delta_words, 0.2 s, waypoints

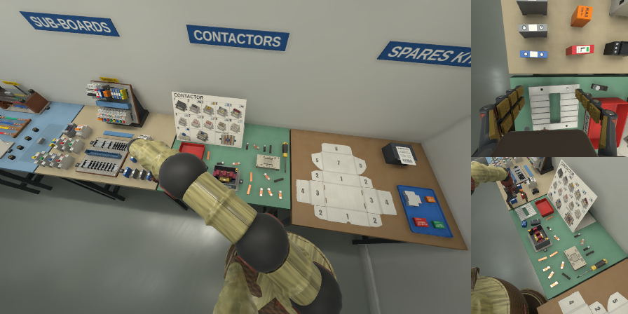R -394 880 382, 1 100 7, 9 -7 99, 112. Camera 928, 0 88 47, 100 -1 0

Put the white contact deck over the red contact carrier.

R down 4 tipaway 0
